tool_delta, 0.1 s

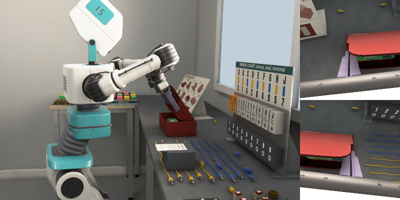R 140 295 1505, 52 85 8, 9 4 -100, 2. L 108 295 1716, 53 85 8, 20 -4 -98, 2. Base. Camera 444, 0 16 99, 100 -1 0

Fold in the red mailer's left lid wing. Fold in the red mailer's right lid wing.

R495500510501512500498 L495499510499511499498 B500500500
